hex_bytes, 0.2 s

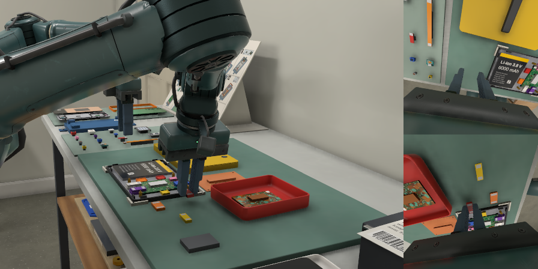R -20 299 784, -11 97 23, -91 0 -42, 11. L -171 256 1044, 0 100 0, 42 0 -91, 32. Base. Camera 341, 0 25 97, 100 -2 0

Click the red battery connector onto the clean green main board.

66680F7E8800800800FFD800800800800800800B58800800800
